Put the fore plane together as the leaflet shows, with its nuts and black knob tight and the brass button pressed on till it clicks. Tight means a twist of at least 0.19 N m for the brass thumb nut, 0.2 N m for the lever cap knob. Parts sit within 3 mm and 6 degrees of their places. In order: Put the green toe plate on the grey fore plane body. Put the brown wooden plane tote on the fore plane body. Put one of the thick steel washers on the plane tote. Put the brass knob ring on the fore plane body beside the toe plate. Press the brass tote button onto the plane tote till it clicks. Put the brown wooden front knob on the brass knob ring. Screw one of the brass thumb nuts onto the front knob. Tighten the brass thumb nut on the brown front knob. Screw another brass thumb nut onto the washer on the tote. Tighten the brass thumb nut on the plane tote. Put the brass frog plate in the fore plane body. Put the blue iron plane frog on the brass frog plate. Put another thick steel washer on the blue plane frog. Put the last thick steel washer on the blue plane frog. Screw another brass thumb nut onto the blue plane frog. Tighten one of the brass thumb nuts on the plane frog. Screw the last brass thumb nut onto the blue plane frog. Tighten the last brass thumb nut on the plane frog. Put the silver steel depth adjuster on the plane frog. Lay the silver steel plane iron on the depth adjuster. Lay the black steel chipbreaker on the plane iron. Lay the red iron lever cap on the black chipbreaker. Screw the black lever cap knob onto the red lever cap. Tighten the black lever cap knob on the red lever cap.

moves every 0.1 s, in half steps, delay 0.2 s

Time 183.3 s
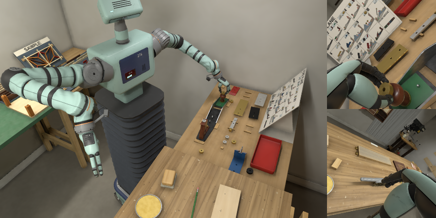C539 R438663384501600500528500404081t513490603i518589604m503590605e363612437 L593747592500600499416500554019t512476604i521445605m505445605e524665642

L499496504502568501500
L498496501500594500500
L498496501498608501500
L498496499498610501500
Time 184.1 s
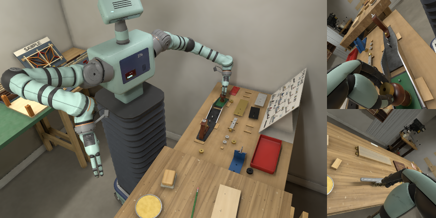C539 R438663384500600500528500404081t513490603i518589604m503590605e363612437 L593747592500600499532501595019t513477604i520445606m506446605e540676624

L498496501502608499500
L499496502502610499500
L499496502504610499500
L499496502504608499500e516494473
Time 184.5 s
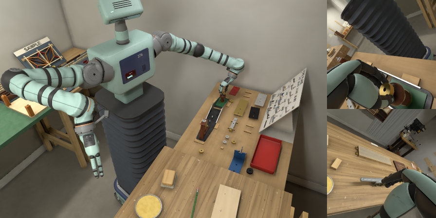C539 R438663383500600500528500404081t513490603i518589604m503590605e363612437 L593747592500600498592501540019t513477604i520445606m506446605e550677609

L499496502502576499500
L501496502502532499500
hold
hold
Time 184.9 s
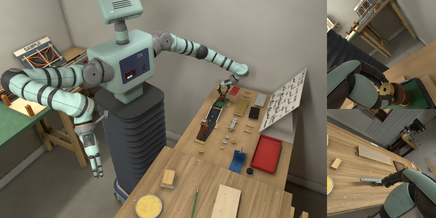C539 R438664383500600500528500404081t513490603i518589604m503590605e363612437 L593747592500600499597500477019t513477604i520445606m506446605e552677606

L501496502500498500500t500486496i499510497m499507497
L501496502500488500500t500494499i500504499m500503499
L499496502501450498500t501500500i500499500m501500500
L499496502502412499500t501501500m501499500
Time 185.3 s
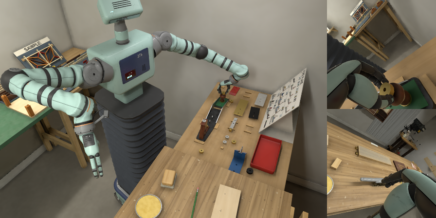C539 R438664383501600500528500404081t513490603i518589604m503590605e363612437 L593747592499600499598500479019t512477604i521445606m505446605e553676606

L499498502502396501500t501502500i499498500m500498500
L499498504500392500500t501502500i499498500m499498500
L499498504500390500500t501503500i500496500m500497500
L499496502500390500500t500504500i500495499m500495499
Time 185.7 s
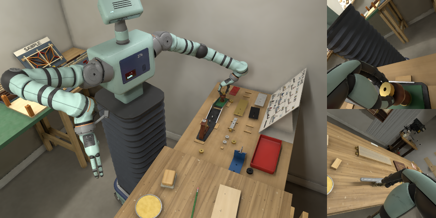C539 R438664383500600500528500404081t513490603i518589604m503590605e364612437 L593747592500600500587500549024t512480604i520442606m506443606e550675612

L498496501498390499500t500502500i500496499
L498496501498390499500t500501500i500498500m500497500
L499496504498390499500
L499496502498390499500i500501500
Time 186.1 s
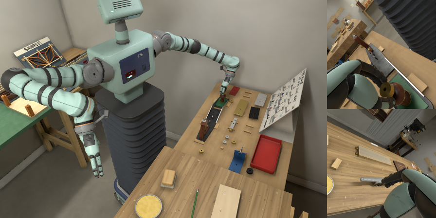C539 R438663384501600500528500404081t513490603i518589604m503590605e363612437 L593747592500600500533500595031t513482604i520438605m506439605e537674628

L499496502500390500500i500501500
L498498499501396498500e489424538
L499498498499422498500
L495496495494450498500e530432498
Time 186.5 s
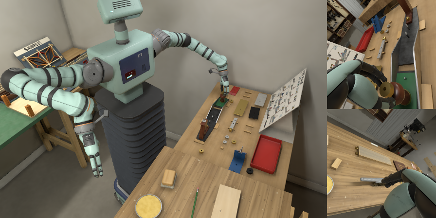C539 R438663384501600500528500404081t513490603i518589604m503590605e363612437 L593747593499600502452498588031t513482604i520439605m506438605e529663640

L494498492496462501500e487500509
L497498495498464499500e449556519
L501496504501462498500
L501496504501454498500
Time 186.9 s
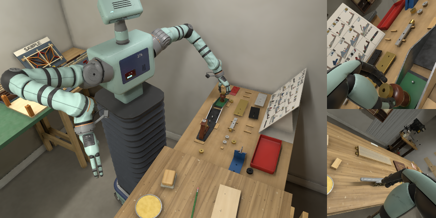C539 R438664383500600500528500404081t513490603i518589604m503590605e364612437 L593747591499600499420500560031t513482604i520439605m506438605e527661642

L499498502500428500500
L502496501500402500500t500497500i500504500m500505500
L502496501502392499500t500496500i500505500
L501496498502404499500t500496500i500505500m499506500
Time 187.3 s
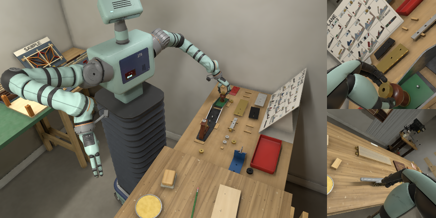C539 R438663384501600500528500404081t513490603i518589604m503590605e363612437 L593747592499600499402499522031t513482604i520439605m506438606e513683638

L499498496502444499500t500496500i500506500m499506500
L501500496502494501500t500501500i500505500m500506500
L500500500502550501500t501500500i500502500m500501500
L498500501502592501500t501493499i499503499m500503498
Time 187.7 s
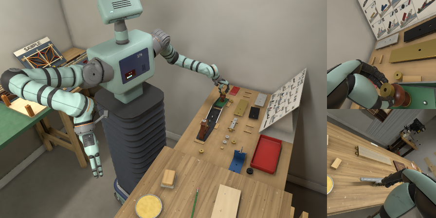C539 R438664383501600500528500404081t513490603i518589604m503590605e363612437 L593746592500600499405500470021t512479604i520445606m505445606e509696628

L496500501500608500500t501485496i499504498m500506497
L496498499498602501500t501481495i499508497m500508496
L498496499498578501500t501484495i499509497
L499496498498554501500m500509496
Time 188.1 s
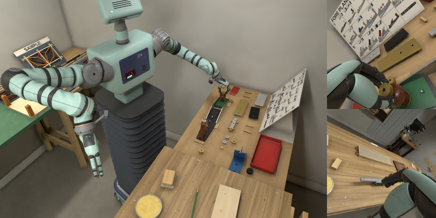C539 R438663384501600500528500404081t513490603i518589604m503590605e363612437 L593747592500600501406500533019t513477604i520445605m505445605e519672642

L498494499498546499500e565420485
L501494502501542498500t502488497i499507498m500507498
L502494501502552499500t502489497
L499494502500580500500t500486496i499508498e470594487
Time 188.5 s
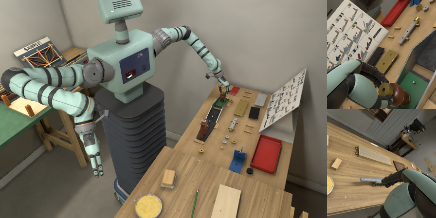C539 R438664383500600500528500404081t513490603i518589604m503590605e363612437 L593747592500600500430500572019t514477604i520445605m506446605e531657640

L498496501498602501500t499484495m499507497
L498496499498608501500i498509497
L498496499500608500500
L498496499500608500500
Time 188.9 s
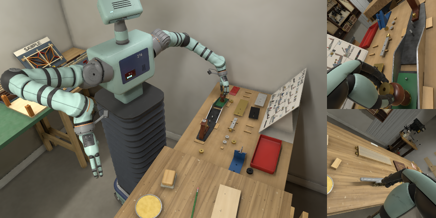C539 R438663384501600500528500404081t513490603i518589604m503590605e363612437 L593747592500600499493501600019t513477604i520445605m505446605e531673634

L498494499502610501500
L500494500502610499500
L500494500502608499500
L498494499502608499500
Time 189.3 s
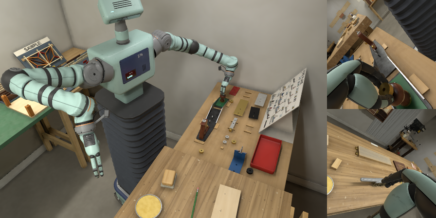C539 R438663384500600500528500404081t513490603i518589604m503590605e363612437 L593747592500600498569501572019t513477604i520445605m505446605e545676618

L500494500504610499500
L499494502504610499500e520494466
L499494502502590499500t500491498i500506499m500505499
L499496502502546499500t500499500i500501500m500501500
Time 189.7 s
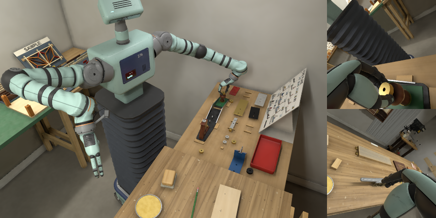C539 R438663384500600500528500404081t513490603i518589604m503590605e363612437 L593747592500600498600500508019t513477604i520445605m505446605e552677607

L499496502502494499500t500501500i500499500m500499500
L499496502502440501500t500502500
L499496502500406500500t500502499i499498499m500498499
L499498502500394500500t501502500i500497500m500498500
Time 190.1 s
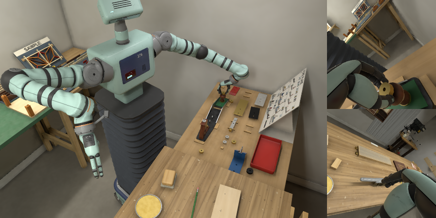C539 R438664383501600500528500404081t513490603i518589604m503590605e363612437 L593747592500600500600500498022t513479604i520443605m505444606e553676606

L497498503500392500500t500503500i500496500m500496500
L497496503500392500500t500502500i500497500m500497500
L498496501498392499500t500502500m500497500
L498496501498392499500
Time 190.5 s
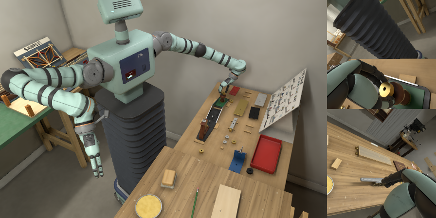C539 R438663383500600500528500404081t513490603i518589604m503590605e363612437 L593747592500600500577500563028t513481604i520440605m505441606e547675617

L499496504498392499500
L499496504498390499500e436474573
L498498501498390499500
L498498501501392498500
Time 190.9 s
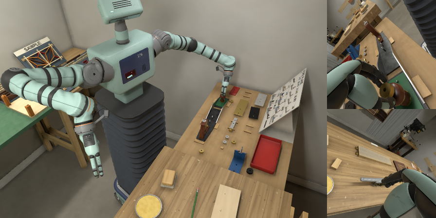C539 R438663384501600500528500404081t513490603i518589604m503590605e363612437 L593747592499600501506499600030t513482604i520439605m505439605e533671633

L500496500499404498500e500422529
L499496496497434497500
L493498490496460499500e529446494
L494500492498468501500e473522513
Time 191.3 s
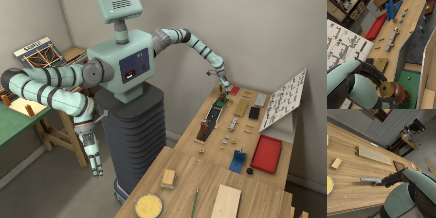C539 R438663384501600500528500404081t513490603i518589604m503590605e363612437 L593747592500600500434500575031t513482604i520439605m505439605e532656640

L498498501498468499500e435574523
L501494511501464498500
L500494506501464498500e447566504
L500498500500442500500
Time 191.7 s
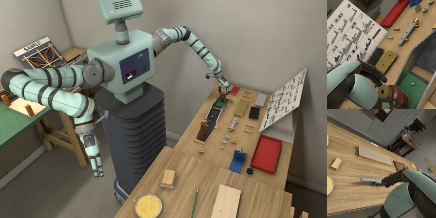C539 R438663383500600500528500404081t513490603i518589604m503590605e363612437 L593747592499600499419500558031t513482604i520439605m505439605e524665642

L501500498502412501500t500499501m500502500
L502496499502394499500t500496501i500504501m500505500
L502496499502394499500i500504500
L501498498502428499500t500495500i500505500m500505500
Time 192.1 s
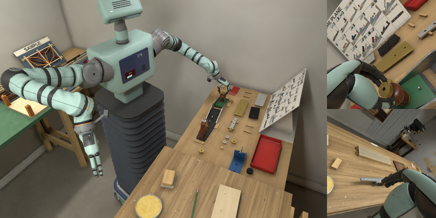C539 R438663384501600500528500404081t513490603i518589604m503590605e363612437 L593747592500600499400500499029t513482605i520439605m505441605e510689634

L499498498502472499500t500499500i500506500m500505500
L501498498502528501500m500505500
L500500500500580500500t500497499i500501500m500502499
L498500501499604502500t501489497i500502499m500504498
